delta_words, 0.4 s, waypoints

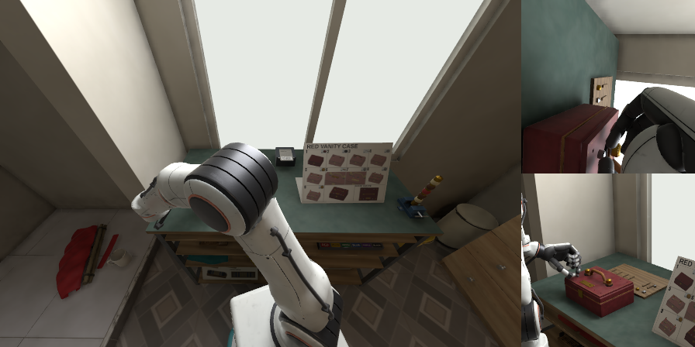R -215 596 529, 71 61 36, -45 1 89, 5, tips 24 47 154, 26 86 157, 9 62 105, -14 57 94, -30 56 84. Base. Camera 708, 0 67 74, 100 0 0

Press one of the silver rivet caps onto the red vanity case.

R left 1 up 2 tipnear 9 ccw 6 tipleft 13 close 1t500501500i500499500m500499500r500500500l500500500 B500500500
